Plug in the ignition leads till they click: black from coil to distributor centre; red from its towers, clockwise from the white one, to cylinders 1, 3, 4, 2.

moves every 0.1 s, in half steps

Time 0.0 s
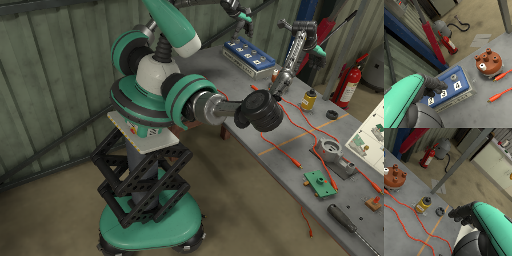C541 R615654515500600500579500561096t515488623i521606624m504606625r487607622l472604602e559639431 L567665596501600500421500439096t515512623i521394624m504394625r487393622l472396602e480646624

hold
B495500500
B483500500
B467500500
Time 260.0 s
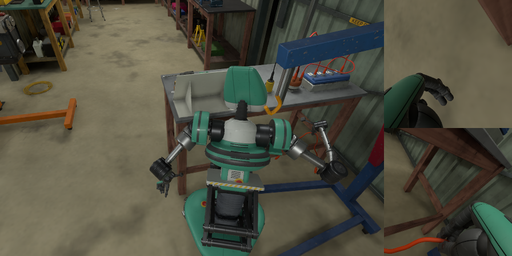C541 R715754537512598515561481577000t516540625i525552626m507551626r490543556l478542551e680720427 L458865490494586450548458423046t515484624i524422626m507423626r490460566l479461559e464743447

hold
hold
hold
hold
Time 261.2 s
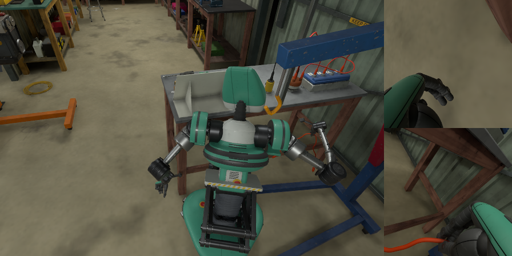C541 R711755535512598515561481577000t516540625i525552626m507551626r490543556l478542551e676720425 L455865489493586450547458422046t515484624i524422626m507423626r490460566l479461559e460743446

B480535494
B477541492
B474546492
B472549492
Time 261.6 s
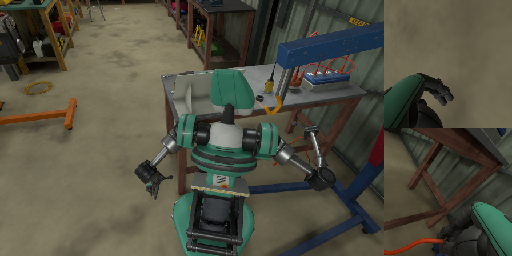C541 R695755524512598514563481576000t516540625i525552626m507551626r490543556l478542551e657720415 L438865484493586450546458421046t515484624i524422626m507423626r490460566l479461559e442743441

B472550491
B473549491
B474547492
B475543493
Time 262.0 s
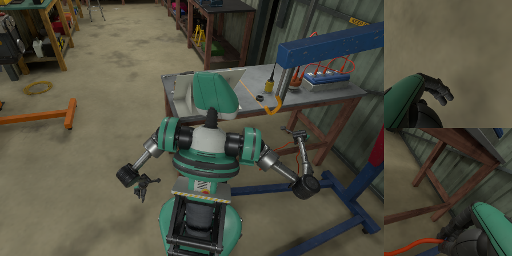C541 R674754512513598514564481574000t516540625i525552626m507551626r490543556l478542551e634720404 L416865479492586450544458420046t515484624i524422626m507423626r490460566l479461559e420743436

B478537493
B483530494
B488522496
B493513498
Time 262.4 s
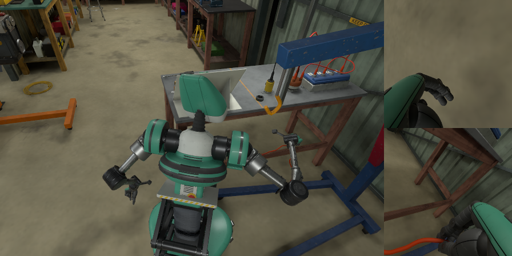C541 R661754505513598514566481573000t516540625i525552626m507551626r490543556l478542551e619720397 L403866475491586450542458419046t515484624i524422626m507423626r490460566l479461559e406743432

B497506499
B498503497
B498506493
B496511489
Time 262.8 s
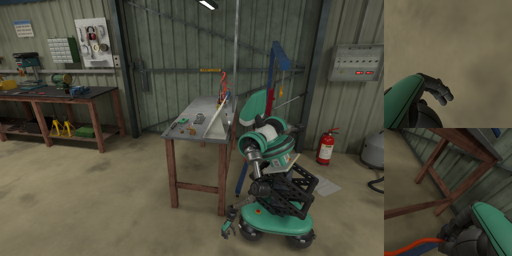C523 R663729768494598518470481594000t516540625i525552626m507551626r490543556l478542551e734694677 L557839530538586467591458496046t515484624i524422626m507423626r490460566l479461559e596717510

B494517484
B492521480
B492525475
B491528472
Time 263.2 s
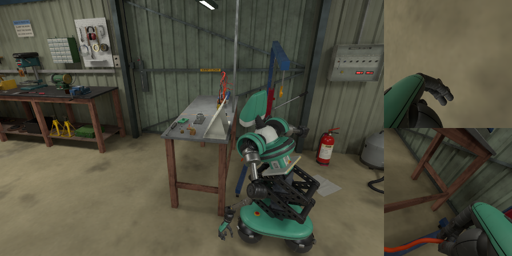C523 R670728759495598518476481595000t516540625i525552626m507551626r490543556l478542551e736694664 L551839527536586465590458491046t515484624i524422626m507423626r490460566l479461559e589717506

B489532468
B487536464
B487540460
B486544456
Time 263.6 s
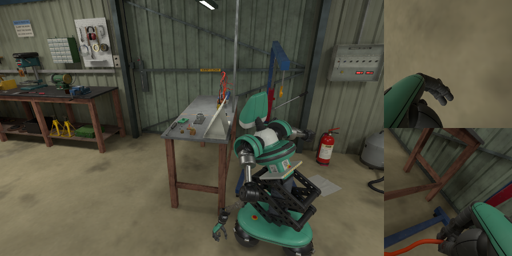C523 R682728742497598519486481597000t516540625i525552626m507551626r490543556l478542551e737694642 L539839525532586461589458481046t515484624i524422626m507423626r490460566l479461559e574717499

B485547453
B484550451
B484552448
B483555446
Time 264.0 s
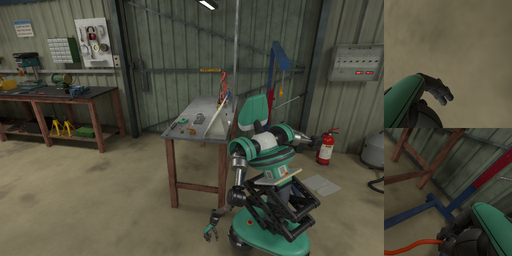C523 R694728718500598519500481598000t516540625i525552626m507551626r490543556l478542551e735694610 L522839523526586457585458468046t515484624i524422626m507423626r490460566l479461559e553717493

B482557443
B481559442
B481560440
B481562439
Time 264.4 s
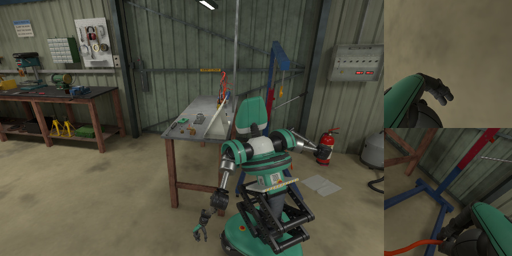C523 R705728687503598519517481597000t516540625i525552626m507551626r490543556l478542551e726694573 L501839524518586453579458454046t515484624i524422626m507423626r490460566l479461559e527717489

B481563437
B481563437
B481563437
B481564437
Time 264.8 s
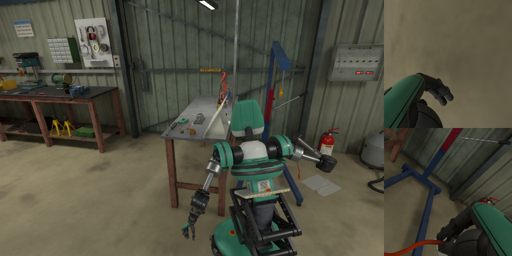C523 R710728651507598518535481592000t516540625i525552626m507551626r490543556l478542551e710694536 L480839530509586450569458440046t515484624i524422626m507423626r490460566l479461559e499717491

B481564437
B481563438
B481561439
B481560440
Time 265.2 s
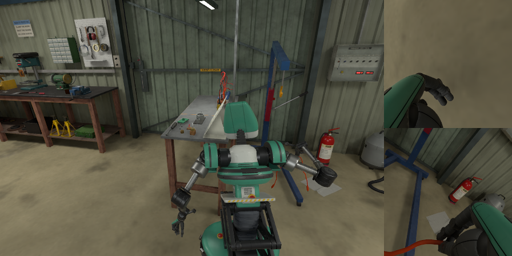C523 R709728616510598516551481584000t516540625i525552626m507551626r490543556l478542551e687694503 L460839539500586450557458429046t515484624i524422626m507423626r490460566l479461559e471717497

B482559441
B482557443
B483555446
B483552448
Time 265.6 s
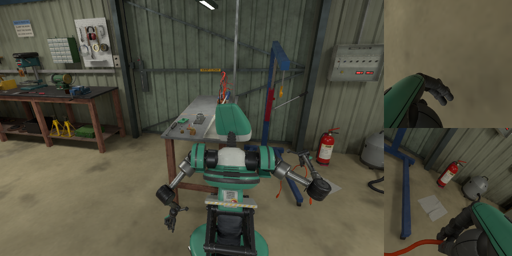C523 R702728584513598514564481574000t516540625i525552626m507551626r490543556l478542551e662694476 L444839551492586450544458420046t515484624i524422626m507423626r490460566l479461559e447717507

B484549451
B485546454
B486543457
B487540460
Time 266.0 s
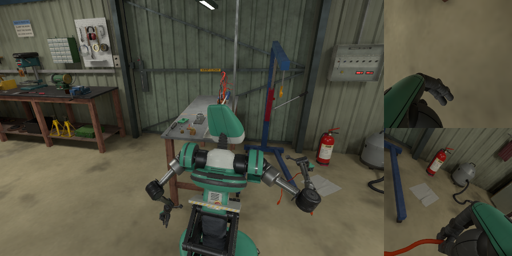C523 R692728559514598512574481564000t516540625i525552626m507551626r490543556l478542551e637694458 L432839562485586452532458415046t515484624i524422626m507423626r490460566l479461559e429717519

B488536464
B489533468
B490529472
B492524476
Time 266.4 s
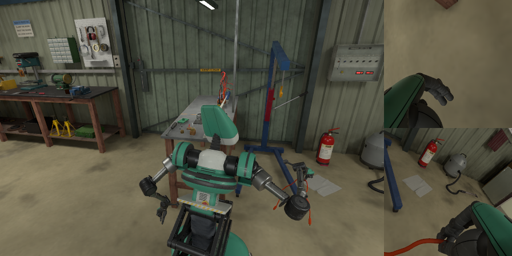C523 R683728543516598511580481557000t516540625i525552626m507551626r490543556l478542551e619694447 L424839571480586454524458412046t515484624i524422626m507423626r490460566l479461559e418717528

B493519480
B495515484
B496512488
B497507493
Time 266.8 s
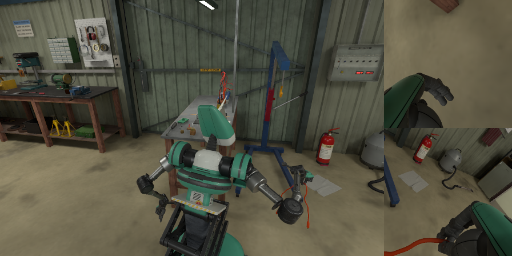C523 R678728535516598510583481553000t516540625i525552626m507551626r490543556l478542551e609694443 L421839576478586455519458411046t515484624i524422626m507423626r490460566l479461559e412717534

hold
B498502498
B495505495
B491510491
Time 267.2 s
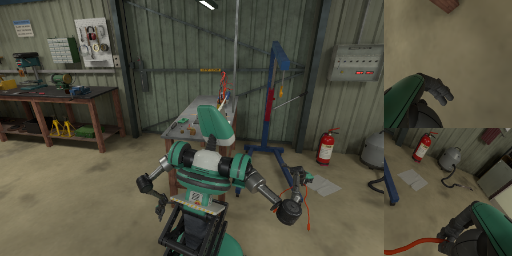C523 R677729533516598510583481552000t516540625i525552626m507551626r490543556l478542551e607694441 L420839577477586455518458411046t515484624i524422626m507423626r490460566l479461559e411717534

B487513488
B484517485
B481520482
B478524479
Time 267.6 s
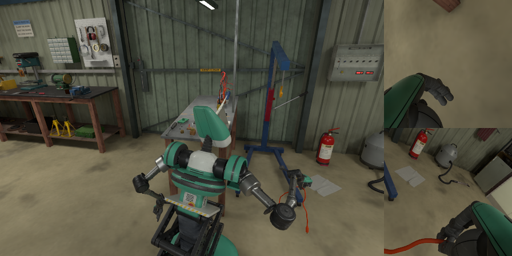C523 R669728523516598509586481548000t516540625i525552626m507551626r490543556l478542551e595694434 L415839577475586456514458410046t515484624i524422626m507423626r490460566l479461559e404717535

B474527476
B471530473
B469533470
B467536468
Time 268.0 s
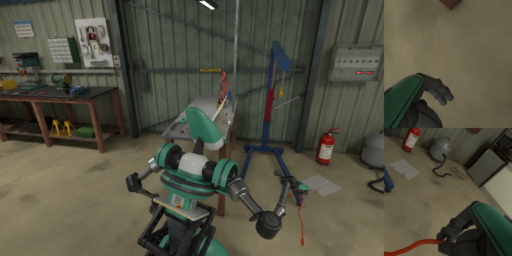C523 R655728505517598508589481541000t516540625i525552626m507551626r490543556l478542551e574694422 L405839579472586458507458409046t515484624i524422626m507423626r490460566l479461559e391717538

B464538466
B462540464
B460543462
B459545460
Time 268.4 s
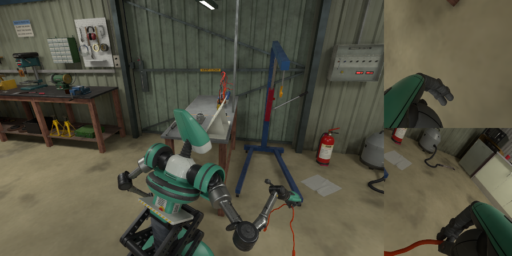C523 R632728482518598506593481532000t516540625i525552626m507551626r490543556l478542551e543694409 L392839583468586461498458409046t515484624i524422626m507423626r490460566l479461559e374717544

B458546459
B457547458
B455549457
B455550456
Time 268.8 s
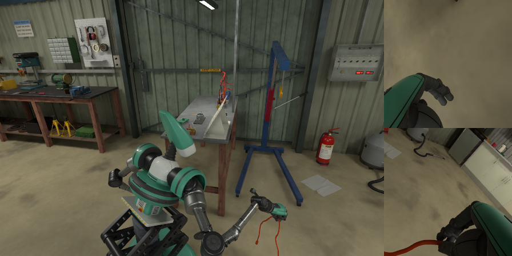C523 R604728459518598504596481520000t516540625i525552626m507551626r490543556l478542551e506694398 L378839589463586466486458410046t515484624i524422626m507423626r490460566l479461559e355717553

B454550456
B454550456
B455549456
B456549456
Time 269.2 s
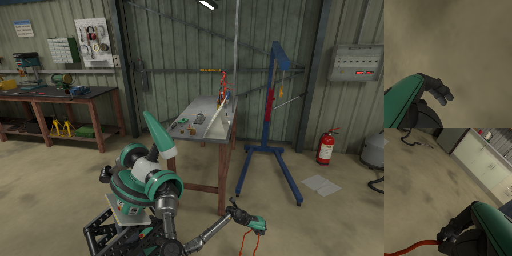C523 R570728439519598501598481507000t515540625i525552626m507551626r490543556l478542551e466694391 L364839598459586471475458413046t515484624i524422626m507423626r490460566l479461559e336717565

B456548457
B456547458
B458545460
B460544461
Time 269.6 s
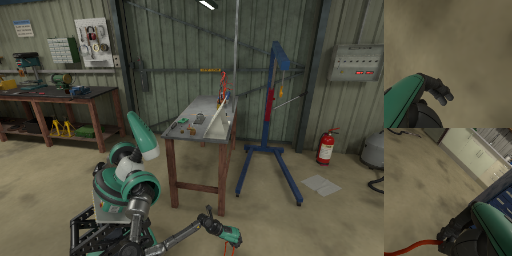C523 R537728425519598499598481495000t515540625i525552626m507551626r490543556l478542551e427694390 L352839608456586476464458417046t515484624i524422626m507423626r490460566l479461559e320717578

B461542462
B463540464
B465537467
B468535469
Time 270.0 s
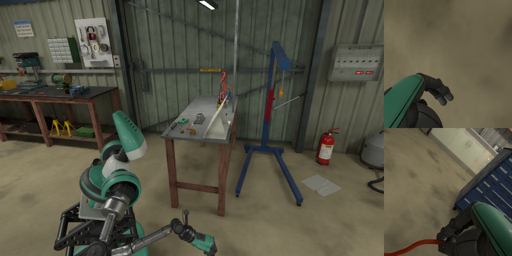C523 R507728415519598497597481484000t515540625i525552626m507551626r490543556l478542551e394694393 L342839617453586481455458421046t515484624i524422626m507423626r490460566l479461559e307717591

B470532472
B473528474
B476525477
B479522480
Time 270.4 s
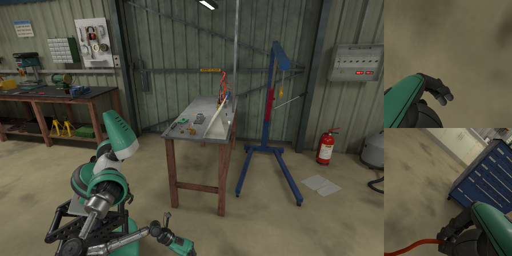C523 R484728411519598495595481477000t515540625i525552626m507551626r490543556l478542551e370694397 L336839625452586485449458425046t515484624i524422626m507423626r490460566l479461559e299717602

B482519484
B485515487
B489511489
B493507493
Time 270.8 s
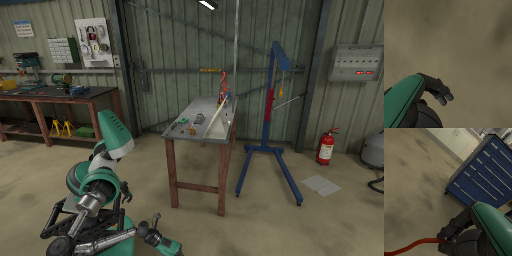C523 R472728409518598495594481473000t515540625i525552626m507551626r490543556l478542551e357694400 L333839629451586487446458427046t515484624i524422626m507423626r490460566l479461559e295717608

B496504496
hold
hold
hold
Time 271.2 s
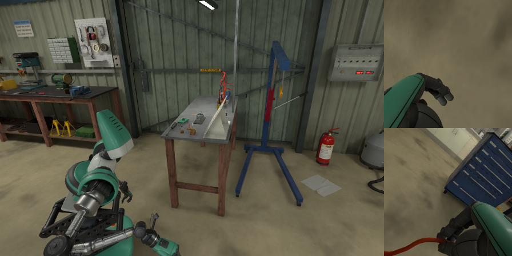C523 R470728409518598494594481472000t515540625i525552626m507551626r490543556l478542551e355694401 L332839630451586487445458427046t515484624i524422626m507423626r490460566l479461559e295717609

hold
hold
hold
hold
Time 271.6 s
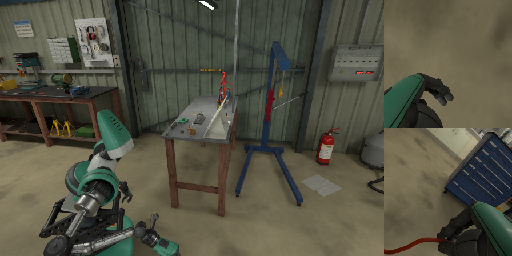C523 R470728409518598494594481472000t515540625i525552626m507551626r490543556l478542551e355694400 L332839630451586487446458427046t515484624i524422626m507423626r490460566l479461559e294717609

hold
hold
hold
hold
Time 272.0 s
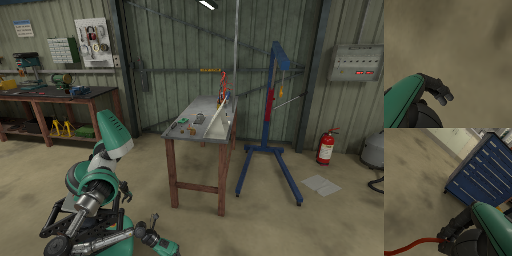C523 R470728409518598494594481472000t515540625i525552626m507551626r490543556l478542551e355694400 L332839630451586487446458427046t515484624i524422626m507423626r490460566l479461559e294717609

R500494500 L502496500
R500486500e500502502 L502490502e497494492
R500478500e499500504 L502482502e495488485
R498470498500500498500e498488502 L502474502500500498500e495482485
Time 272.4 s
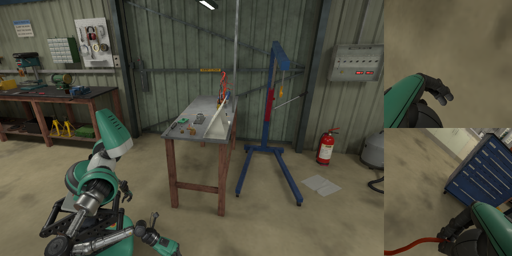C523 R470725409518598495594481472000t515540625i525552626m507551626r490543556l478542551e355694401 L333837630451586487446458427046t515484624i524422626m507423626r490460566l479461559e294716607

R498468498e498478500 L502470500e495476487
R498462500e500472500 L500464500e494472487
R500454500e502466498 L502458500e494466487
R500450500502500500500e502462498 L502452500502500500500e492462487
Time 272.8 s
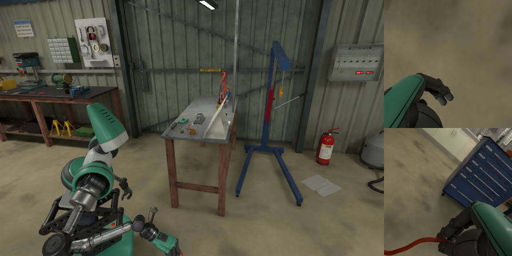C523 R470717409519598494594480472000t515540625i525552626m507551626r490543556l478542551e355689401 L334829630452587487445459427046t515484624i524422626m507423626r490460566l479461559e292710604

R500446500e502460500 L500446500e490458490
R498450500e500458498 L498450500500500500500e492458489
R500454500e500456498 L500456500e496462491
R500458502e500456498 L500458500e498464490
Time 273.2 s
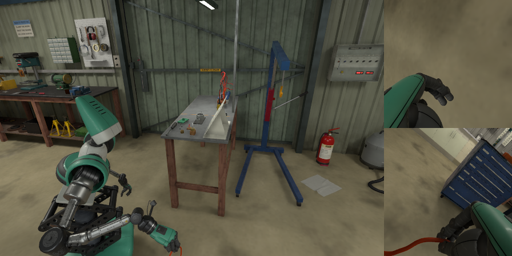C523 R470706409519598495594480472000t515540625i525552626m507551626r490543556l478542551e355680400 L334818630453587488445460427046t515484624i524422626m507423626r490460566l479461559e291701602

R500456500e500454498 L500456500e497462492
R500458500500500498500e498456498 L500458500e499464492
R500458500e498456498 L500460500e499464492
R500460500e500456498 L500462500e501464492
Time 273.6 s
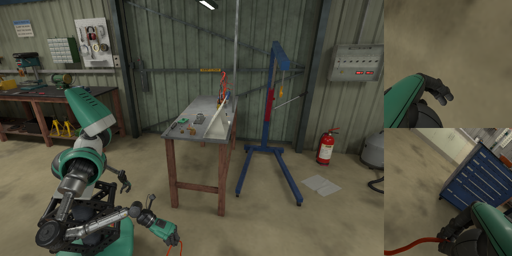C523 R470697409520598495594479472000t515540625i525552626m507551626r490543556l478542551e355670400 L334809630452587487445459427046t515484624i524422626m507423626r490460566l479461559e290693600

R500458500e500456498 L500458500e499462492
R498458500e500456500 L500458500e499462492
R498456500e500456500 L498458498e499460494
R500458500e500454500 L500458498e501460494
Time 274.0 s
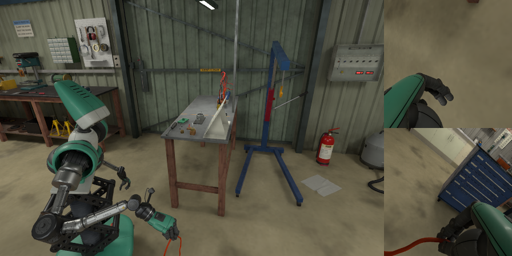C523 R470688409520598495594480472000t515540625i525552626m507551626r490543556l478542551e355661400 L334801630452587487445459427046t515484624i524422626m507423626r490460566l479461559e290685599

R500456500e502452498 L500456500e499460494
R500458500e502456498 L500458500e499462494
R498460500e500460500 L498460500e499462494
R500460500e500458500 L498460500e499462494
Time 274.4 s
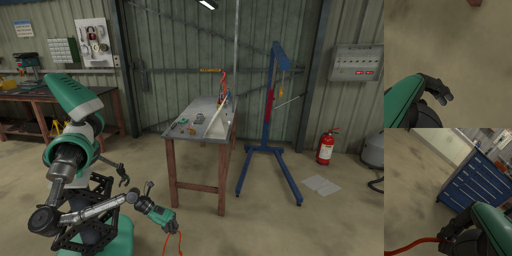C523 R470679409520598495594480472000t515540625i525552626m507551626r490543556l478542551e355651400 L334792630452587487445459427046t515484624i524422626m507423626r490460566l479461559e290676598

R500460500e502458500 L498460500e499462494
R500460500e502460500 L500460500e499464494
R500458500e502460502 L500460500e499464494
R500458500e500460502 L500460500e499462496
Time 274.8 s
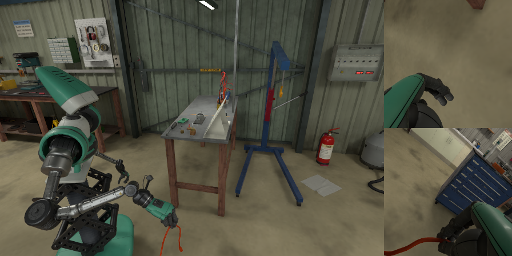C523 R470671409520598495594479472000t515540625i525552626m507551626r490543556l478542551e355643400 L334783630452587487445459427046t515484624i524422626m507423626r490460566l479461559e289668597

R498458500500500502500e500460502 L498456500e497460496
R498458500e500460502 L498456500e499460494
R500456500e500458502 L498456500e499460494
R500460500e500458502 L500460500e501462496
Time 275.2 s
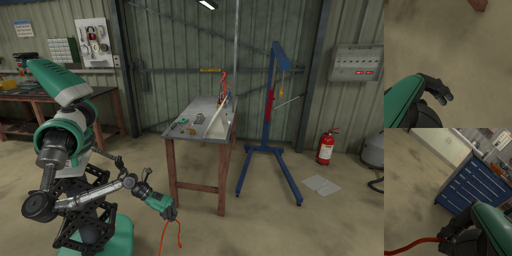C523 R470662409519598495594480472000t515540625i525552626m507551626r490543556l478542551e355634400 L334774630452587487445459427046t515484624i524422626m507423626r490460566l479461559e289660596

R500458500e500460502 L498458498e499462496
R500456500e500460502 L498456498e499460496
R500456500e501460504 L498456500e501460496
R500460500e501460504 L500458500500500502500e503460495
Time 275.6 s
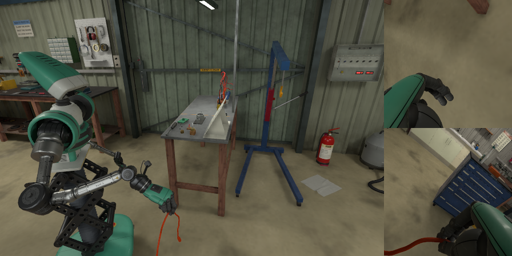C523 R470653409519598495594480472000t515540625i525552626m507551626r490543556l478542551e355625401 L333765630452587487445459427046t515484624i524422626m507423626r490460566l479461559e288651595

R500458500e501460504 L500456500e501460496
R500456500e501460504 L498456498e499458496
R500456500e501460504 L498456498e499458496
R500458500498500500500e501462504 L498458500e501460496
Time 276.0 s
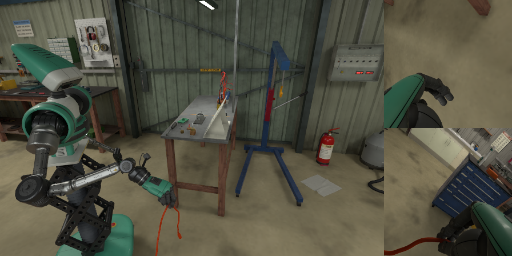C523 R470644409519598495594481472000t515540625i525552626m507551626r490543556l478542551e355617402 L333756630452587488445459427046t515484624i524422626m507423626r490460566l479461559e288642594

R500458500e501462506 L498458500e501460496
R500458500e501462506 L500458500e501460496
R500456500e501462506 L500458500e501460496
R500460500e501464506 L500460500498500500500e503460495
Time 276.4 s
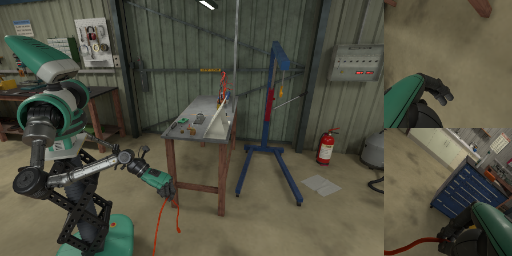C523 R470635409519598494594481472000t515540625i525552626m507551626r490543556l478542551e355609403 L333747630452587488445459427046t515484624i524422626m507423626r490460566l479461559e288634593

R500464500e499466508 L498464500e507462495
R498472500e499468508 L498470500e511464494
R498478500e499478508 L500478500e509472494
R500486500e501490506 L500484500e503484495
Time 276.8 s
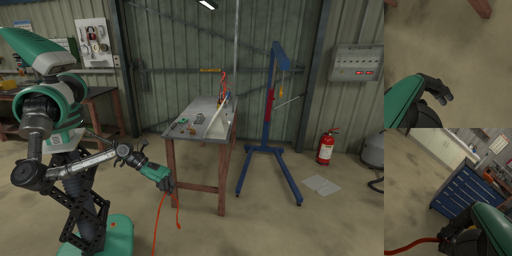C523 R470629409519598494594481472000t515540625i525552626m507551626r490543556l478542551e355602404 L332740630451586487445458427046t515484624i524422626m507423626r490460566l479461559e290626592

R500492500e503498506 L500492498e499494496
Re503502504
R500494500500500500500
hold
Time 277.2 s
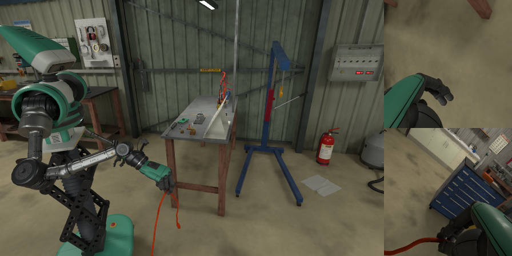C523 R470628409518598494594481472000t515540625i525552626m507551626r490543556l478542551e355602405 L332739630451586487445458427046t515484624i524422626m507423626r490460566l479461559e291625591

hold
hold
hold
R500498502
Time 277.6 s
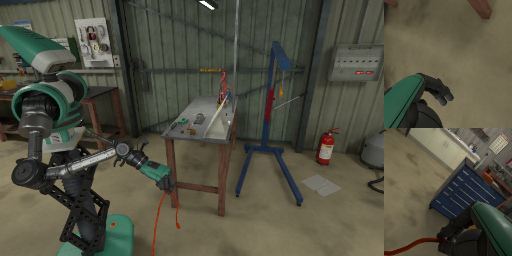C523 R470628409518598494594481472000t515540625i525552626m507551626r490543556l478542551e355602405 L332739630451586487445458427046t515484624i524422626m507423626r490460566l479461559e290625591

hold
R500498500
hold
hold
